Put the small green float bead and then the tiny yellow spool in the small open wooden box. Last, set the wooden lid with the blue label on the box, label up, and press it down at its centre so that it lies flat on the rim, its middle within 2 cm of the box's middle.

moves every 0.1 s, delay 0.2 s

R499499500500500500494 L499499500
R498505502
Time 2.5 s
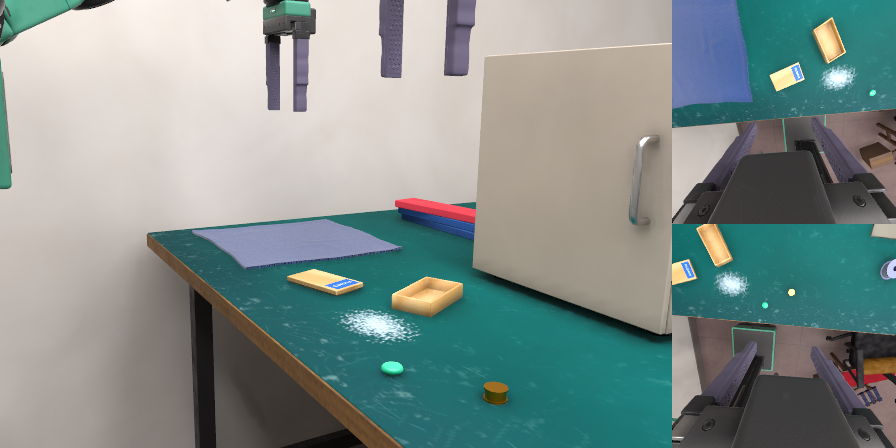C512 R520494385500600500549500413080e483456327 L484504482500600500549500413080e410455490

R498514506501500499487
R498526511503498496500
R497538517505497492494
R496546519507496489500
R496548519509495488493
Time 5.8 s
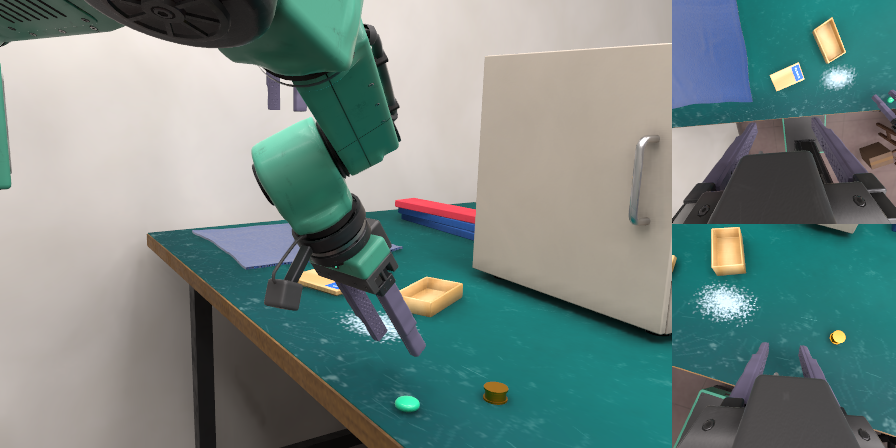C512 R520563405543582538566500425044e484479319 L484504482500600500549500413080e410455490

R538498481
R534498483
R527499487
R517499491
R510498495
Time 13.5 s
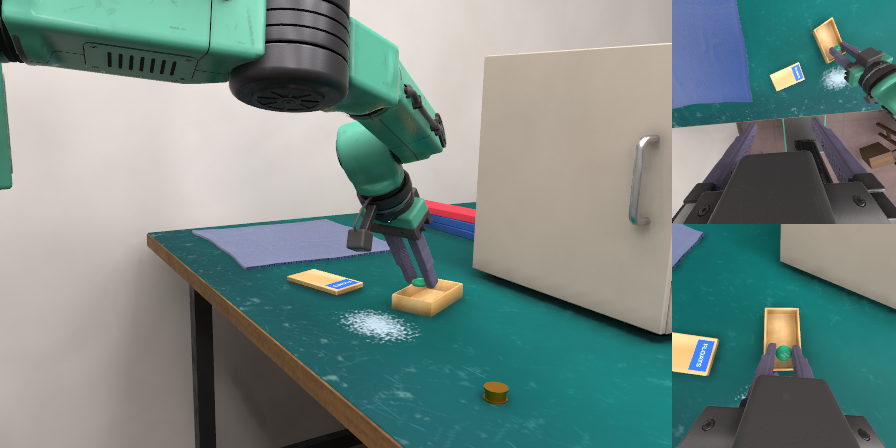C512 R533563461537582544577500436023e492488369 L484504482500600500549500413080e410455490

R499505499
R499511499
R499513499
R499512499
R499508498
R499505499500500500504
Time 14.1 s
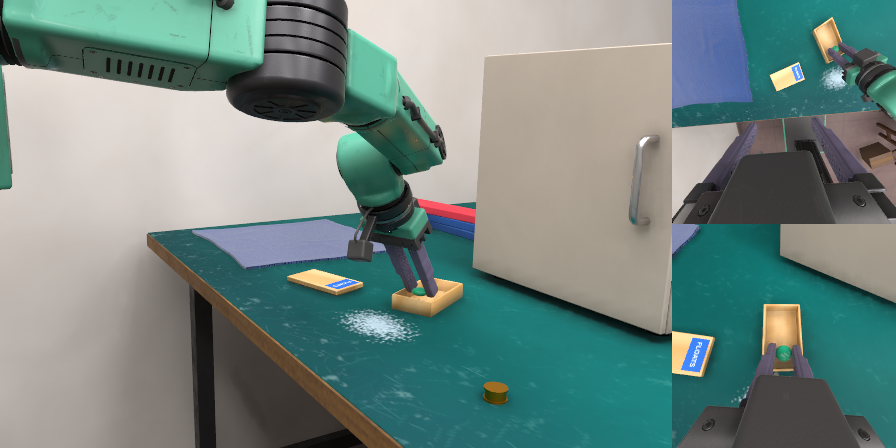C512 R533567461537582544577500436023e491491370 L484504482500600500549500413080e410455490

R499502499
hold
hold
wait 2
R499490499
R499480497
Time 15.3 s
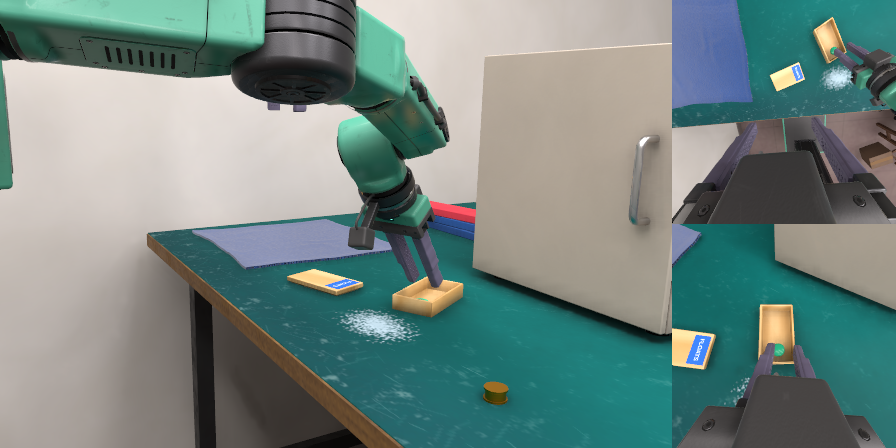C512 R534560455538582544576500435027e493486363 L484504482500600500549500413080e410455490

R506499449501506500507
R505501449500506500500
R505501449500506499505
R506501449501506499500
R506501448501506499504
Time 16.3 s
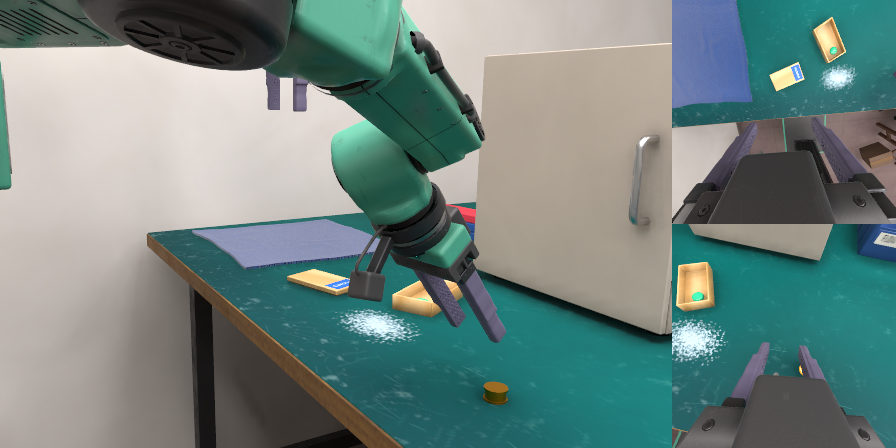C512 R540559402550578537560500420043e484482319 L484504482500600500549500413080e410455490

R501505486
R500502494
hold
hold
hold
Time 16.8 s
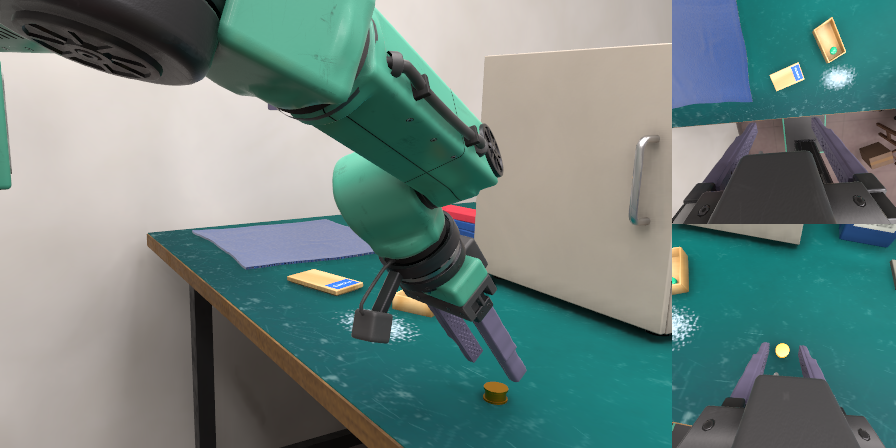C512 R542563391551578536558500418043e480484312 L484504482500600500549500413080e410455490

hold
hold
hold
R498499501
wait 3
R501507501e506498506
R503514503
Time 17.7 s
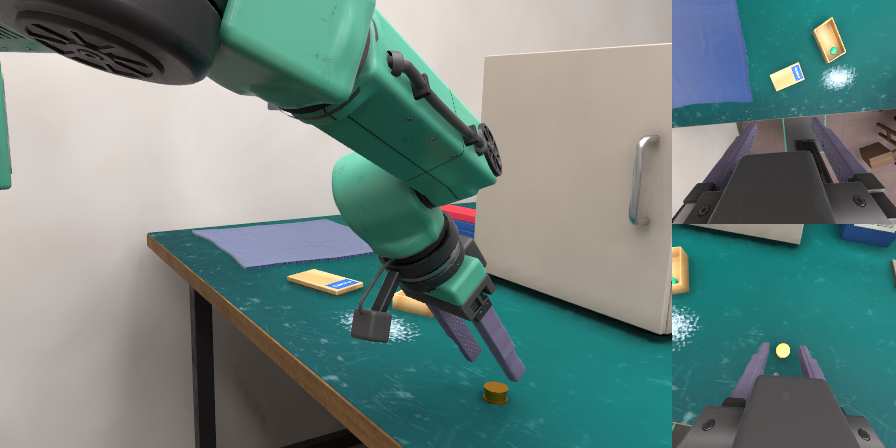C512 R541563392551578536558500418043e480484313 L484504482500600500549500413080e410455490

R504515504
R503513503
R502509502
R500505501
R499502500
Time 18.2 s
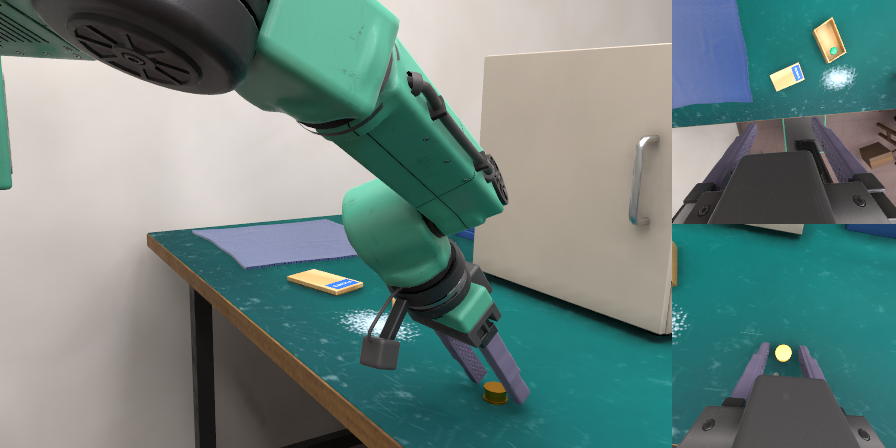C512 R544570393551578536558500418043e483484317 L484504482500600500549500413080e410455490

R499500500
hold
R499499500500500500477
hold
hold
hold
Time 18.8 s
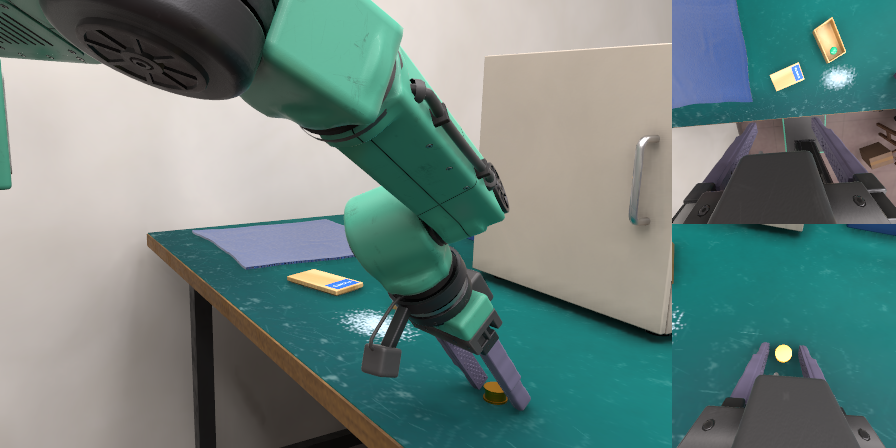C512 R544571393551578536558500418043e484485318 L484504482500600500549500413080e410455490

hold
hold
R499489500500500499496
R499478503
R497470514500499500500
R496468528500498500500
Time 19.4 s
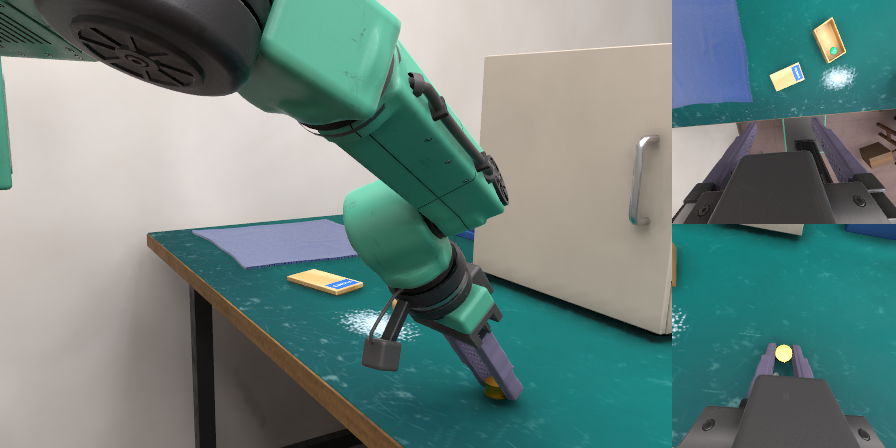C512 R544568393552578536558500418023e483484317 L484504482500600500549500413080e410455490

R496478541500496500500
R496491550500495500500
R496497554500495500500
R494499553500495500500e516498544
R494498553501494499500e513500544
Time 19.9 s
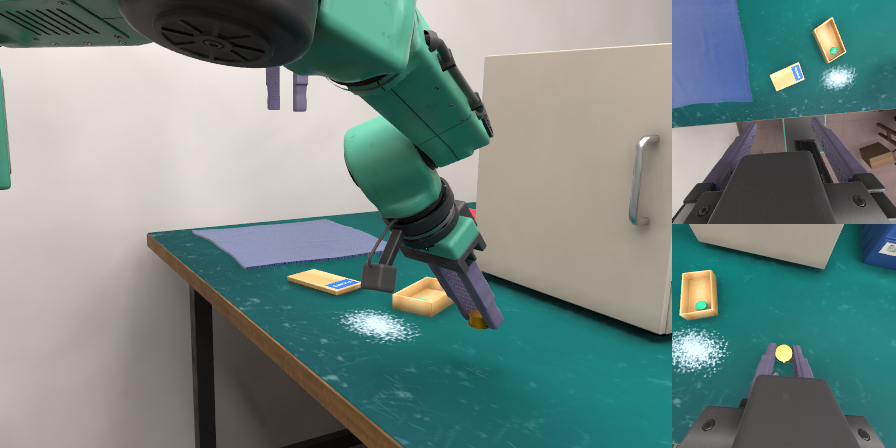C512 R543557413549578539563500422023e488482325 L484504482500600500549500413080e410455490

R494498553501494499500e510503545
R494499553501494500500
R495500553501494500500
R495501553501495499500
R495504551500495499500
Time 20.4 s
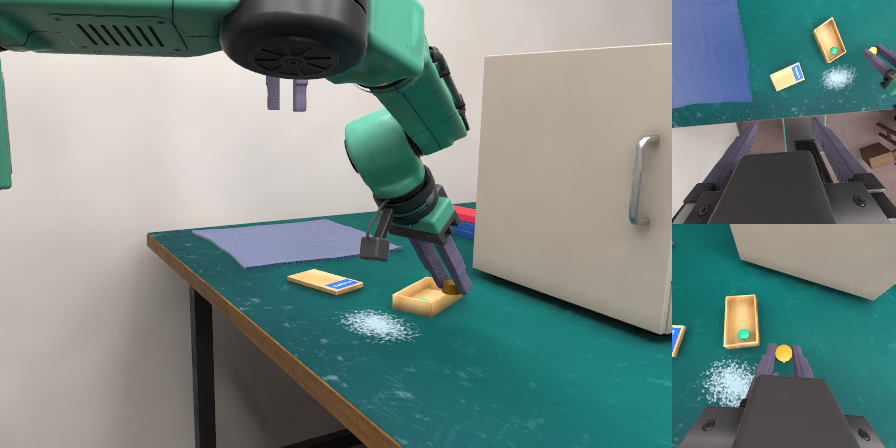C512 R540558442544578544571500429023e494482349 L484504482500600500549500413080e410455490

R496507544500496499500
R496509535501497499500
R498508524
R499505514
R499502505
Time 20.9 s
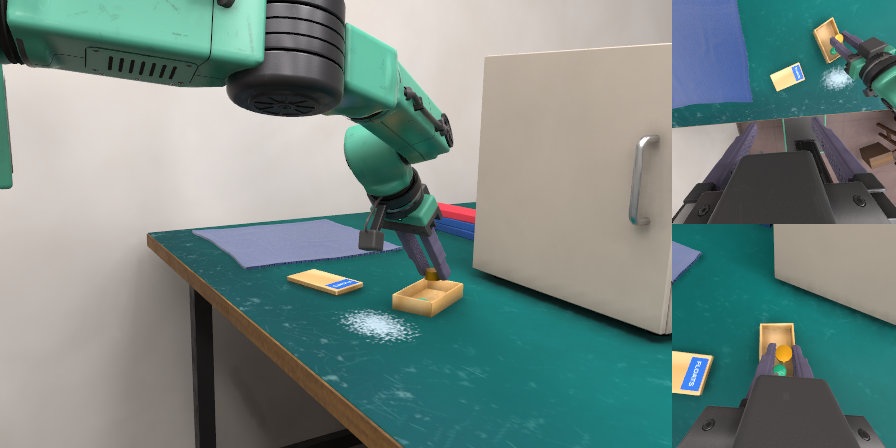C512 R538561466541578547576500435023e491489372 L484504482500600500549500413080e410455490

R499500500
hold
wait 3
R500499498
R500499497
hold
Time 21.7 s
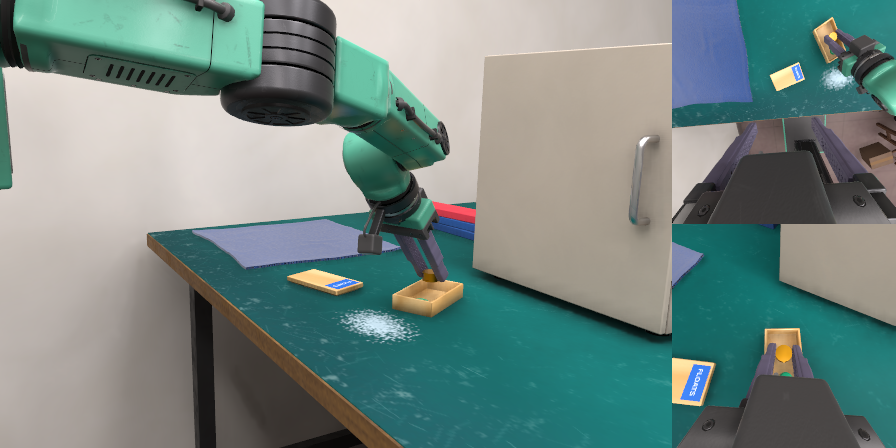C512 R538562469542577548576500435023e489492376 L484504482500600500549500413080e410455490

hold
hold
R499505500
R499512500
R499514499500500500500
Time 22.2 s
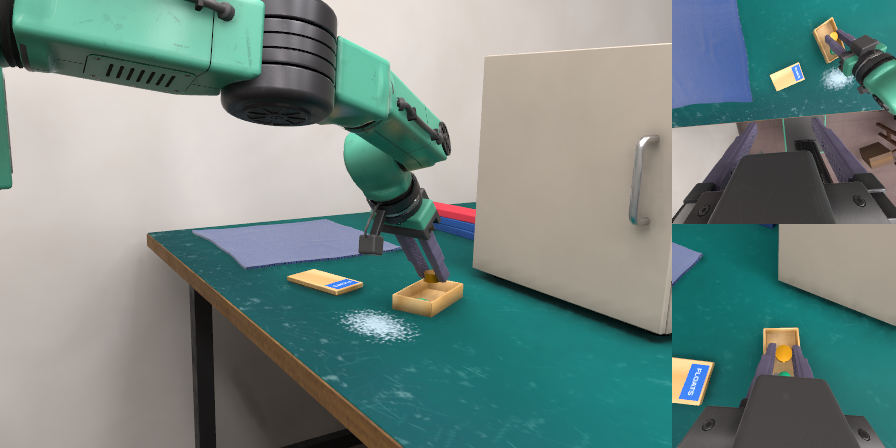C512 R539563468542577548576500434023e489491376 L484504482500600500549500413080e410455490

R498511499
R498508499
R499504499500500500510
R499501499500500500504
hold
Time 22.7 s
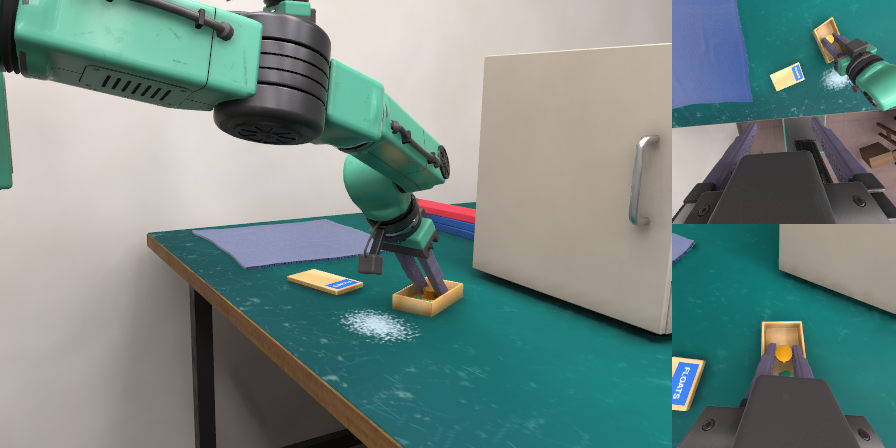C512 R539569468541578547576500434023e488495378 L484504482500600500549500413080e410455490

hold
hold
hold
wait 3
R499489499 L501509502500502499500
R499478497 L503519504500505497500
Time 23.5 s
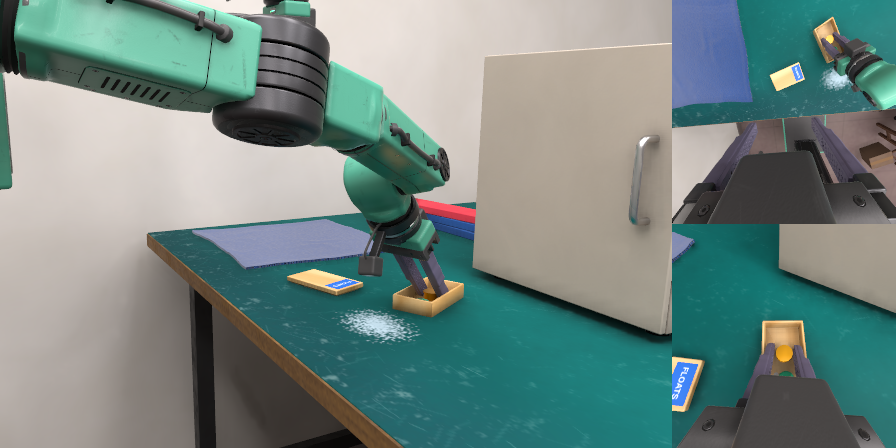C512 R539569468541578547576500435027e488496378 L484504482500600500549500413080e410455490

R498467489500501501500 L505527506499512493500
R498460479499501501500 L506531508499519489500
R497464465498502502500 L505532508499523487500
R496472455497504503505 L505531507499524486500
R497480449497505504500 L505531505498524486500e482518511
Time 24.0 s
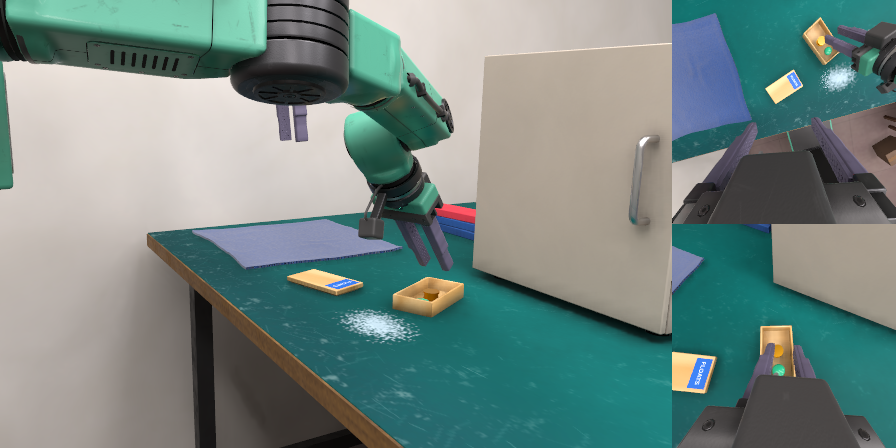C512 R538555462542578546575500433027e492487370 L486517486511599497528494404080e406461494

R497485446497505504517 L505532505498523487500
R497487445496505504500 L505532506499523487500
R497487446496505504512 L504533506499524486500
R497487446496505504500 L503532505499524486500
R497487446496505504511 L503532505499523486500
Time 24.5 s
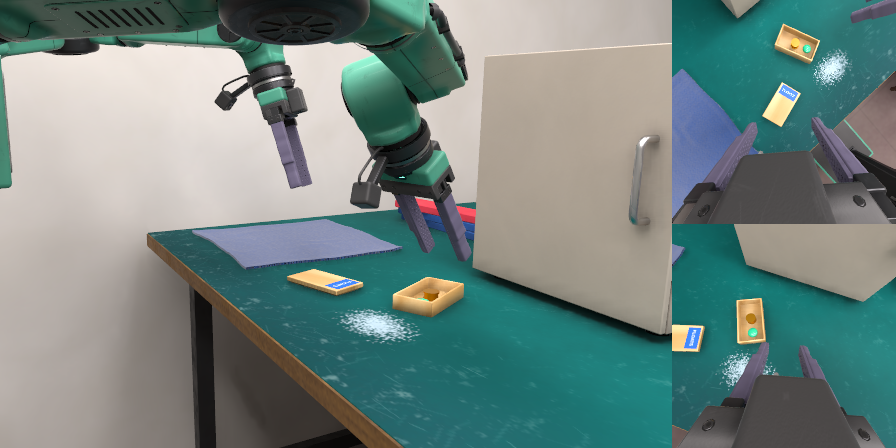C512 R537545435541583539568500427055e494478346 L489535489531594484481490402080e397472500

R497488446496505504500 L503532504498523487500
R497489448497505504512e484497464 L502532503498522487500
R497490454497503503500 L502531502499519489500
R497491461498502503500 L501529502500515491500
R498494471 L500522501500509494500
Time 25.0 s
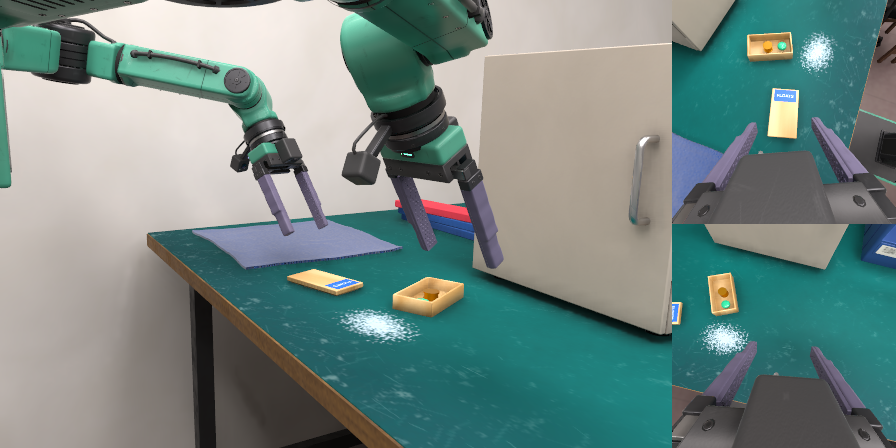C512 R535539407539587531562500421079e487475324 L491553491542584465441496420080e394483502

R499496482499501501500 L499514500
R499497491 L499507500500501500500
hold
hold
hold
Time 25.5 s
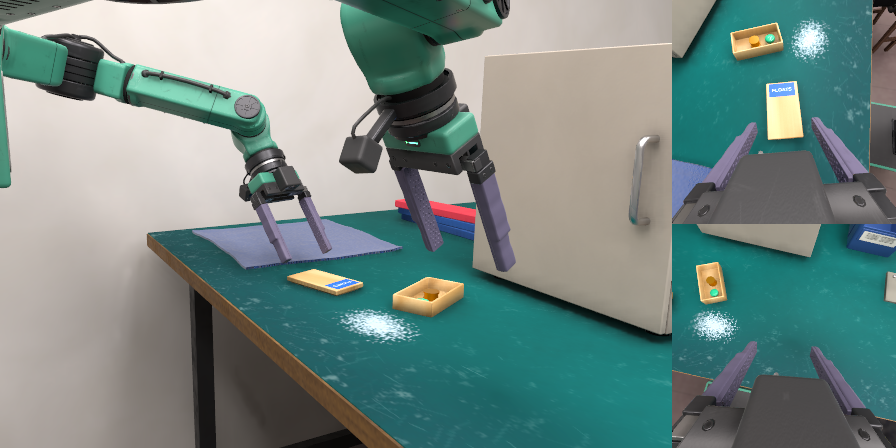C512 R535536396537588529560501420079e481477314 L492562492542581459431500427080e397489501

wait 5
L499498500
R499499501
hold
L498499499
R499500499
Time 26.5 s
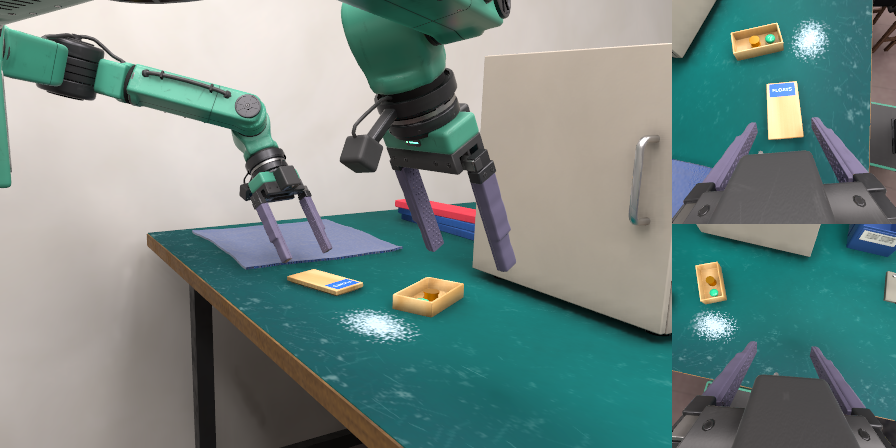C512 R535536396537588529560500420079e481477314 L492562492542581460431500427080e397489501

L499500499
L501507498e507499499
L503513496e510503498
Re501496502 L504515496
L503514496
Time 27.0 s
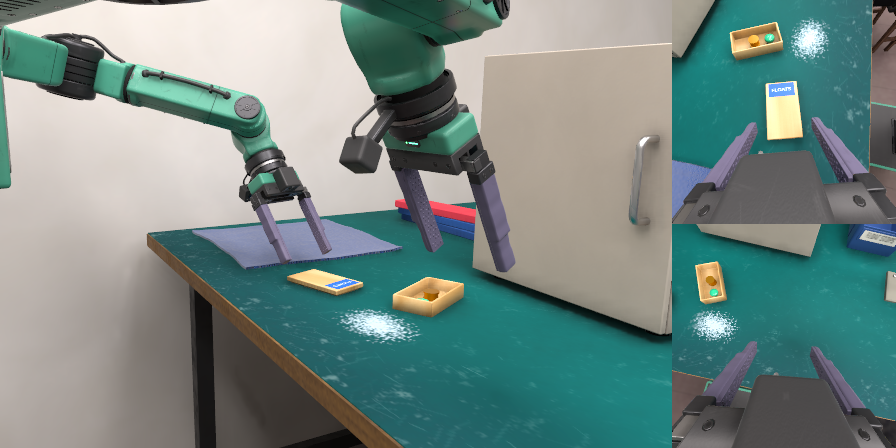C512 R535536396537588529560500420079e481477314 L492563491542581459431500427080e398488501

L501510497
L500506498
hold
hold
L499499500500500499476
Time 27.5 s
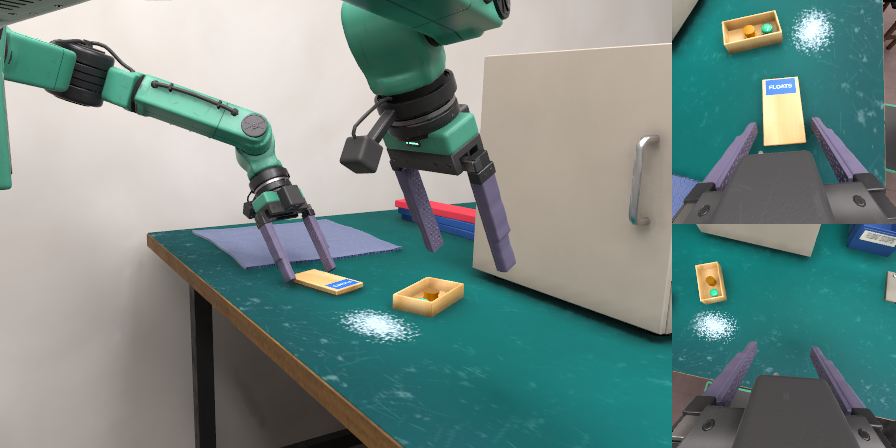C512 R535536396537588529560500420079e481476314 L493570490542581459431499427080e401491499

hold
L499499499
hold
hold
L500499500500500500494
hold
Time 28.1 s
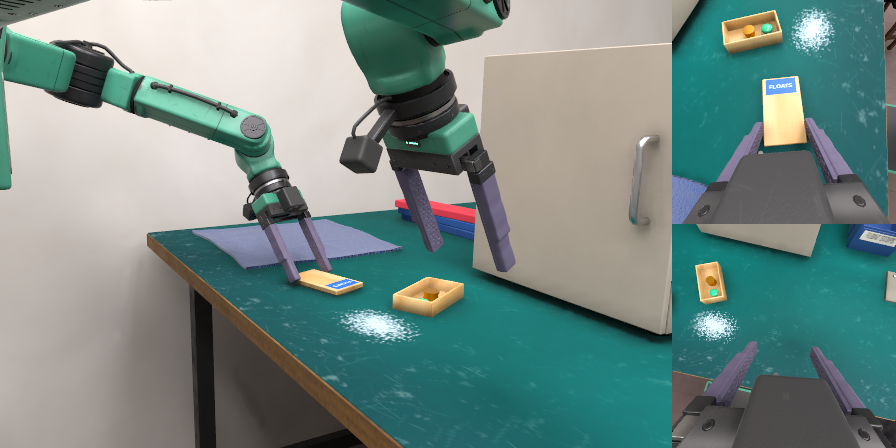C512 R535536396537588529560500420079e481476314 L493570490543581459431500427061e401491499

L499499499
hold
hold
L499489500
L500478499501498500500
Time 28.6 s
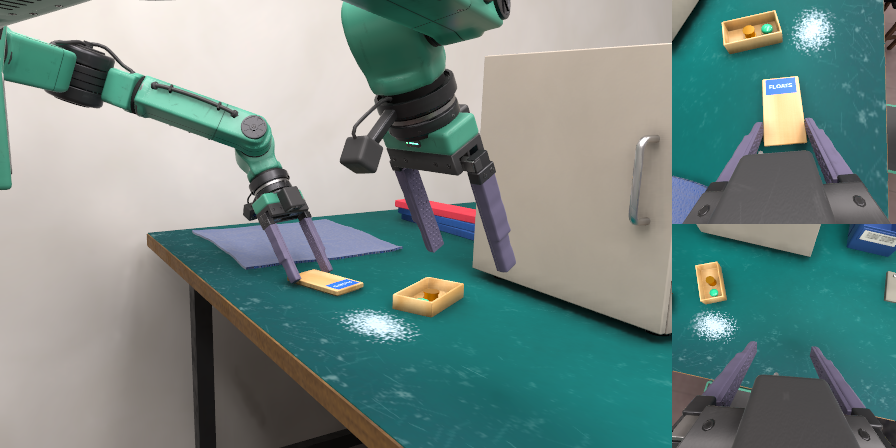C512 R535536396537588529560500420079e481476314 L493570490543581459431500427061e401491499

L507472494501491500500
L513472489500483500500
L517480487500477500500
L519489486500473500500
L520495484499472499500
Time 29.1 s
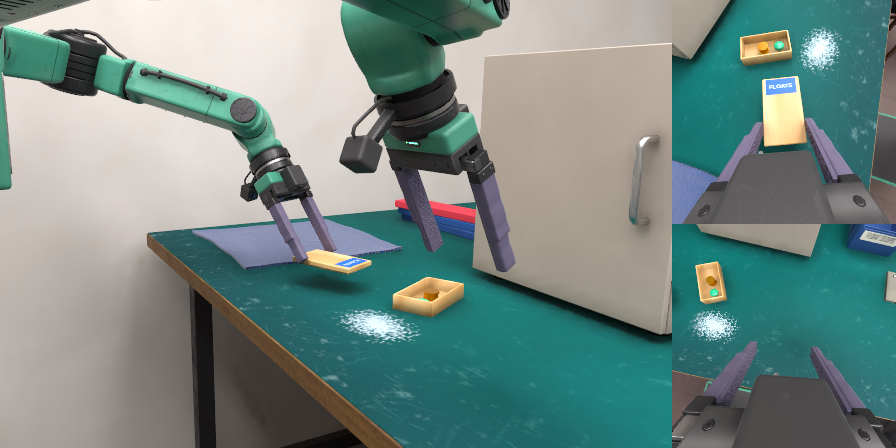C512 R535536396537588529560500420079e481476314 L497560488548581466442501419061e398486501

L519498483499473499500
L519499483499473499500
L519499485500472499500
L519499486500472499500
L520499486500472499500e532510484
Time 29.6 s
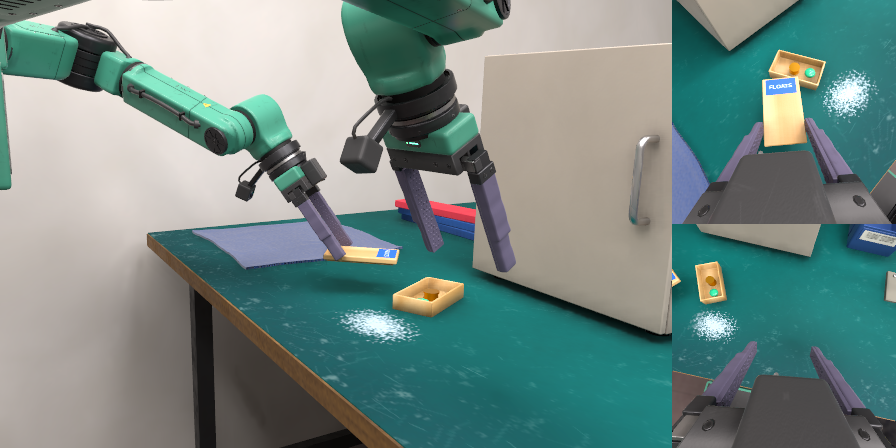C512 R535536396537588529560500420079e481476314 L507557479557582493488500401061e403485499

L520499485500472499500e537507479
L519499485500472499500
L519499485500472499500
L519499485500472499500
L518500485500473500500
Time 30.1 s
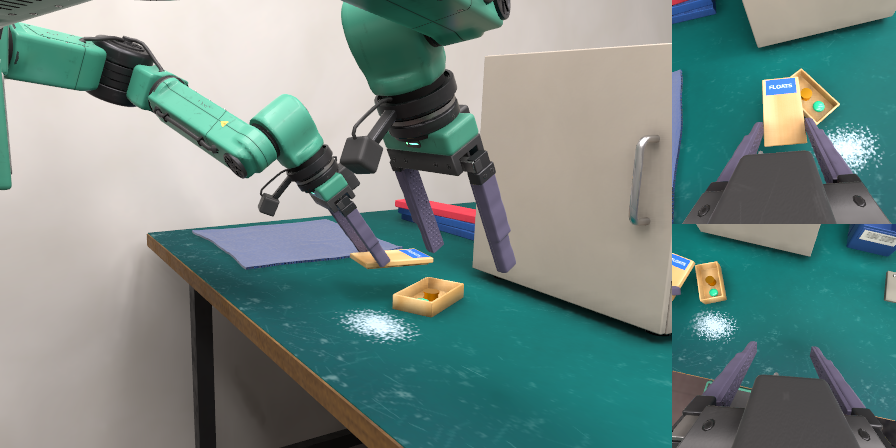C512 R535537396537588529560500420079e481476314 L518557471554581523539500408061e421490489

L519501486500474500500
L520502484500478500500
L519504484501483499500
L511507489500490499500
L504508496500497499500
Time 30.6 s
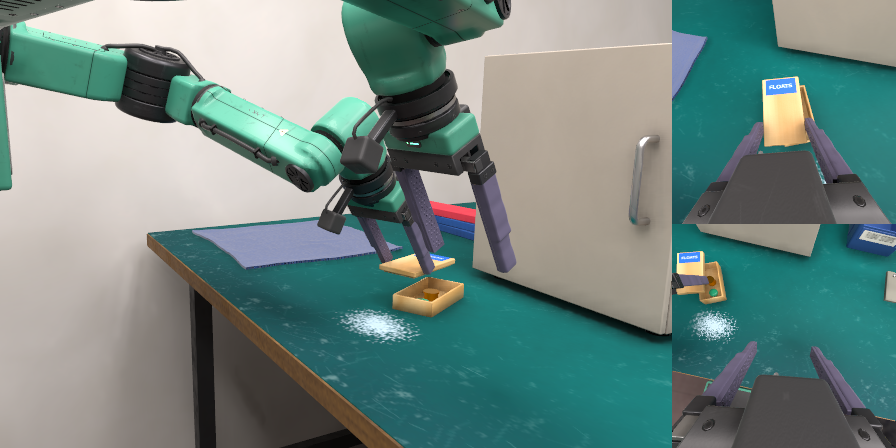C512 R535537396537588529560500420079e481476314 L530558463537581545577501437061e440495464

L499506501
hold
hold
hold
hold
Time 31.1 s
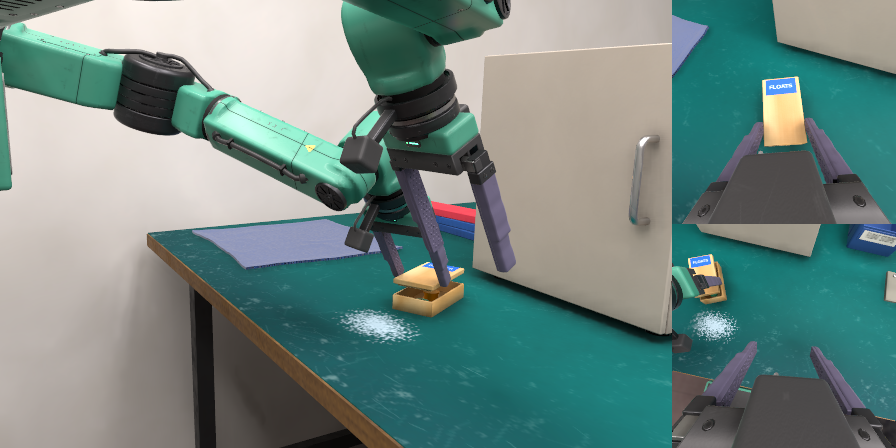C512 R535536396537588529560500420079e481476314 L533561460533581549583500444061e443498452

hold
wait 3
L498500501
hold
hold
hold
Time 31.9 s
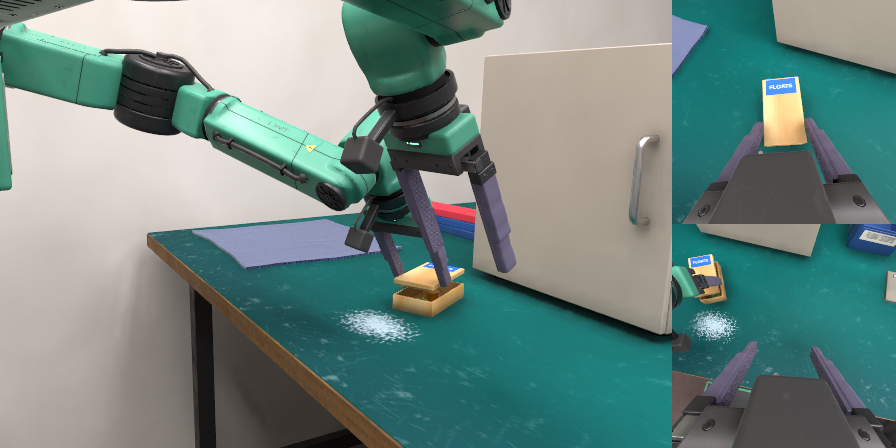C512 R535536396537588529560501420079e481476314 L533561460533581549583500444061e443498452

L499502501500500497500
L500505500500501494500
L499506500500501495500e497501508
L498505500499501497500
L495502500
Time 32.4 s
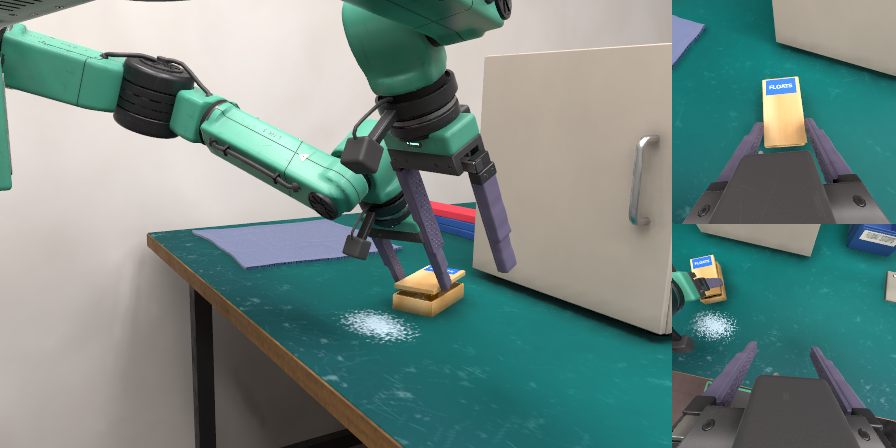C512 R535536396537588529560501420079e481476314 L533563460538579549582496443061e442499454

L494500499
L495500500500499502500
L498501500501499504500
L499502500501500505500
L500501500500500504500
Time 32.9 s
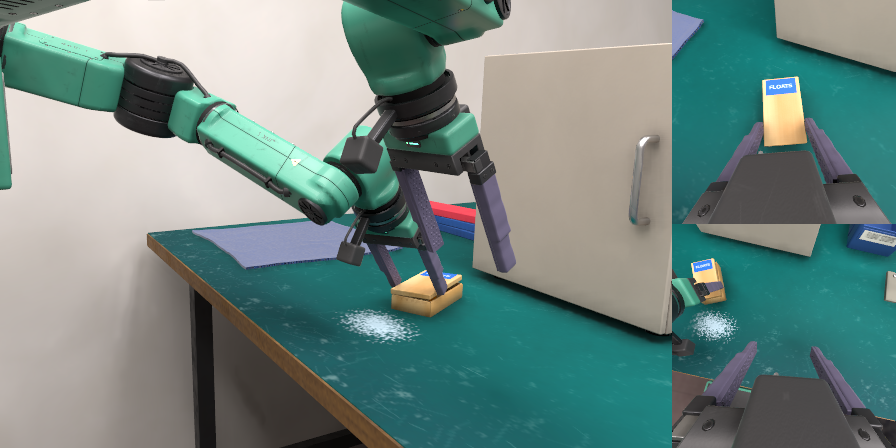C512 R535536396537588529560500420079e481476314 L532565460537579548582496443061e441499457

hold
hold
hold
L498500501500500500513
hold
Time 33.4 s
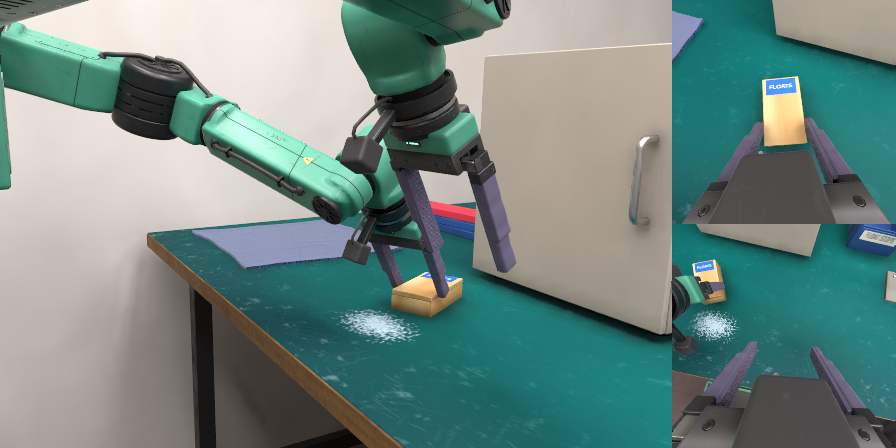C512 R535536396537588529560500420079e481476314 L533565460534581549582500443061e443499451

hold
hold
L498495500
L498489500
L500487502500503500500
